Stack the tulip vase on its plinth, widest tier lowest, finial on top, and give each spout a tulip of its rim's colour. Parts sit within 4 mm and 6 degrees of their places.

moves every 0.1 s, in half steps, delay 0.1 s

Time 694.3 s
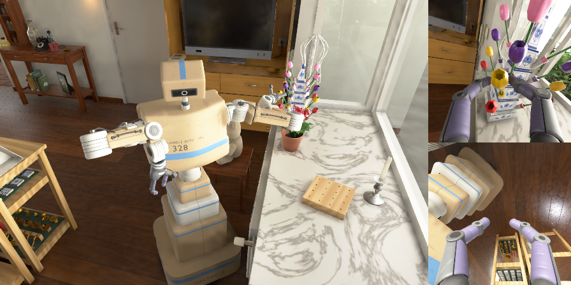C534 R435718484490599512451505413036t500473646i500526647e391642461 L604702684555516582581466452026t500522646i500479647e599690576

L518520509496500507500
L517518511496500507500
L514516512496500507500
L507510507
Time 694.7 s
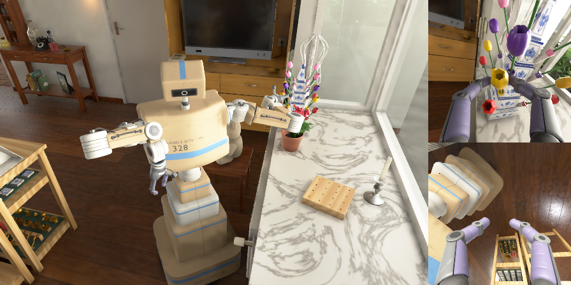C534 R435718484490599512451505413036t500473646i500526647e391642461 L608707686555521581582469453026t500522646i500479647e599691575

hold
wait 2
L499498502t500492497i500512496
Lt500497499i500504499
Lt500501500i500499500
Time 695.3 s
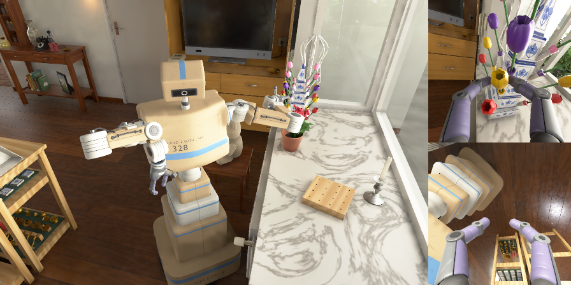C534 R435718484490599512451505413036t500473646i500526647e391642461 L610708687554523581583470453027t500522646i500479647e598692576

Lt500503500i500497500
Lt500505500i500495500
Lt500507500i500492500
Lt500504500i500494500
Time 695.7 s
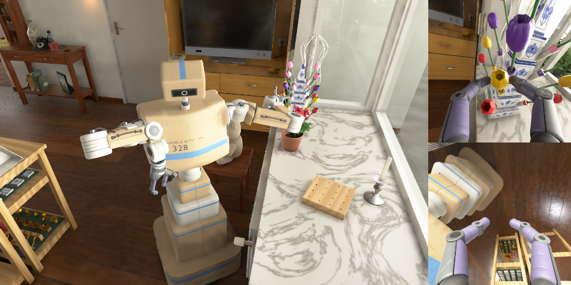C534 R435718484489599512451505413036t500473646i500526647e391642461 L610709687554523581583470453035t500526646i500475647e598692576

Li500497500
hold
hold
L486484488
L475472476
